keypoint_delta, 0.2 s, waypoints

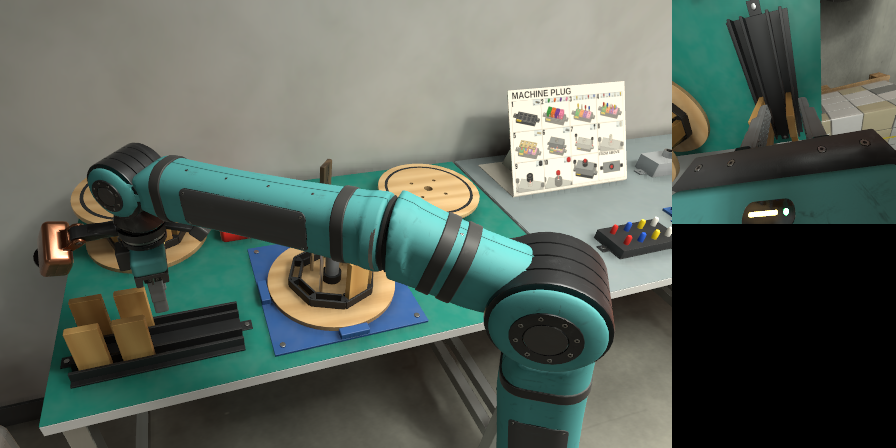R -267 573 553, 0 100 0, 35 0 -94, 40. Camera 728, 3 60 80, 100 -5 0

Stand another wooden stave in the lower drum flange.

R456508483503500500498500498
